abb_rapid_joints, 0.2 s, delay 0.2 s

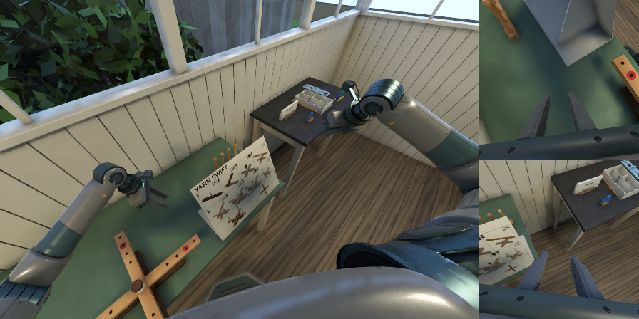R joints 15 70 -3 128 -119 90 41, 533 -478 360, 49 -5 -87, -9 -100 1, 50. L joints 28 36 -35 107 -120 92 -42, 541 198 129, 4 -33 -94, -99 -10 0, 40. Torso joints 885. Base. Head -16 50. Camera 129 -22 806, 62 -18 -76, -27 -96 0
T_ROB_R: MoveAbsJ [15.3,70.1,-3.2,128.1,-118.7,89.8,40.9], vmax, fine, tool0;
T_ROB_R: g_MoveTo 49.7;
T_ROB_L: MoveAbsJ [28.1,36.4,-35.2,107.0,-119.7,91.9,-41.8], vmax, fine, tool0;
T_ROB_L: g_MoveTo 40.4;
Set_torso [884.5];
Set_base [0.0,0.0,0.0];
Set_head [-15.9,49.5];

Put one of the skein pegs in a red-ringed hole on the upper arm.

T_ROB_R: MoveAbsJ [15.1,70.2,-3.1,128.2,-118.6,89.7,40.9], vmax, fine, tool0;
T_ROB_L: MoveAbsJ [35.3,23.9,-38.7,93.8,-124.2,88.0,-39.2], vmax, fine, tool0;
Set_base [0.0,0.1,0.0];
